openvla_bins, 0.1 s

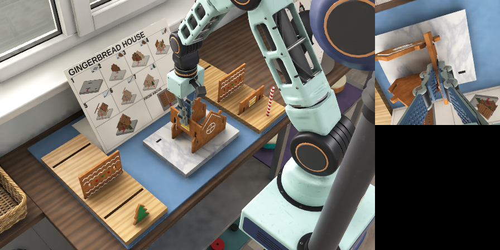R -5 -22 1297, 0 70 71, -70 51 -50, 6. Base. Camera 1052, 0 -70 -71

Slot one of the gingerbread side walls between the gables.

127 133 133 128 128 128 0 128 128 128
